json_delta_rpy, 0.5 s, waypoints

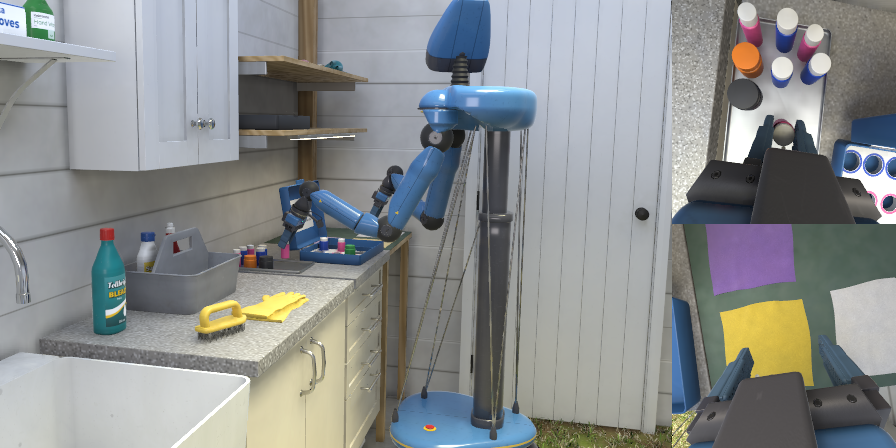R 450 -465 112, 43 0 -90, 0 -100 0, 94. L 633 231 89, 44 -2 -90, -5 -100 0, 30. Base. Camera -253 2765 538, 26 -96 -14, -96 -26 1

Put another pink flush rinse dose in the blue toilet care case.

{"right": {"position": {"x": -0.5, "y": -0.1, "z": 0.2}}, "left": {"position": {"x": -66.7, "y": -54.9, "z": 22.0}, "rotation": {"roll": 0.0, "pitch": 0.1, "yaw": -0.1}, "grip": 0.25}, "base": {"forward": -0.1, "left": 0.2, "turn_left": 0.0}}
